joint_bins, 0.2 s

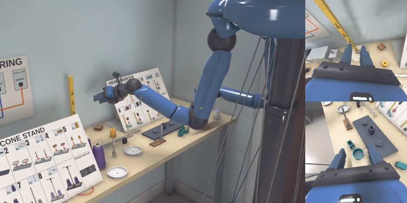R joints -13 -18 112 50 -69 112, 371 13 79, 24 78 -58, 96 -29 0, 67. L joints 28 6 113 14 -57 133, 604 440 244, 87 23 -44, -3 -87 -50, 27. Torso joints 693. Base. Camera -635 1386 822, 64 -68 -36, -73 -68 1

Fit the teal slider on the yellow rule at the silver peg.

127 130 121 130 132 125 172 128 128 128 128 128 128 74 128 128 128 128
